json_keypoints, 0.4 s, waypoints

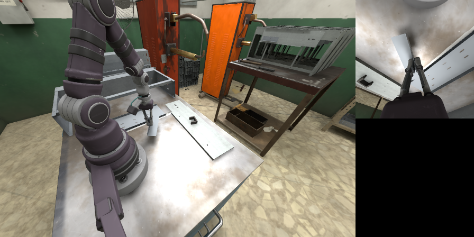R 154 113 859, 0 -1 -100, -85 53 0, 1. Camera 47 -269 1196, 42 64 -64, 83 -55 0
{"arm": {"points": [154.8, 114.1, 978.8, 163.1, 107.4, 858.8, 145.3, 118.6, 858.8]}}

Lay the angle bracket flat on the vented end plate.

{"arm": {"points": [132.1, 209.6, 978.6, 135.3, 199.9, 858.6, 129.2, 218.9, 858.6]}}
